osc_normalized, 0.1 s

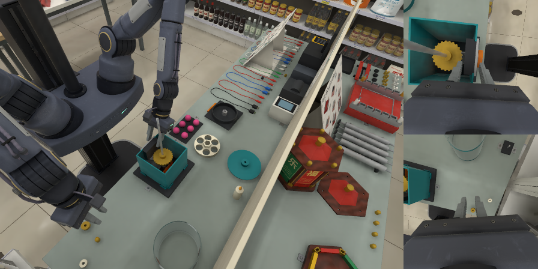R 466 -299 253, 20 6 -98, 33 -94 0, 20. L 365 25 140, -1 -43 -90, -100 0 1, 40. Base. Camera 760 -321 865, -28 53 -80, 84 54 7

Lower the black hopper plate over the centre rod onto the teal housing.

[0.000, 0.000, 0.000, 0.000, 0.000, 0.000, 0.64, 0.003, 0.026, 0.058, 0.000, 0.000, 0.000, 0.28, 0.000, 0.000, 0.000]
